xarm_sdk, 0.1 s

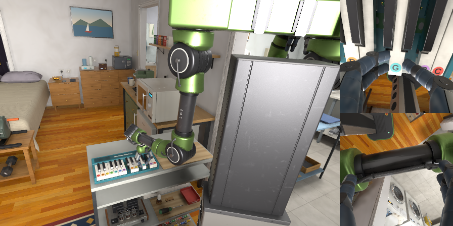R 274 -199 1612, 0 0 -100, 100 0 0, 126, tips 0 -75 146, 12 74 147, -12 74 147. L 316 449 900, -1 3 -100, 56 -83 -3, 17, tips 0 17 145, 12 -17 146, -12 -17 146. Base. Camera -619 191 1641, 92 12 -38, 15 -99 6
right.set_servo_cartesian([273.8, -199.4, 1611.6, -179.9, 0.0, 90.0])
right.set_gripper_position(850)
right.move_thumb(0.0, -74.9, 145.6)
right.move_index(11.5, 73.6, 146.7)
right.move_middle(-11.5, 73.6, 146.7)
left.set_servo_cartesian([315.6, 449.1, 899.7, -178.3, -0.4, 34.4])
left.set_gripper_position(117)
left.move_thumb(0.0, 17.4, 144.6)
left.move_index(11.5, -16.8, 146.4)
left.move_middle(-11.5, -17.4, 146.3)
base.move(0.0, 0.0, 0.0)

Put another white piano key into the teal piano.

right.set_servo_cartesian([274.1, -199.2, 1611.6, -179.9, 0.0, 90.0])
left.set_servo_cartesian([315.9, 449.2, 899.9, -178.3, -0.4, 34.4])
left.set_gripper_position(24)
left.move_thumb(0.0, 16.4, 144.2)
left.move_index(11.5, -15.8, 145.9)
left.move_middle(-11.5, -16.4, 145.8)
base.move(0.2, 0.1, 0.0)
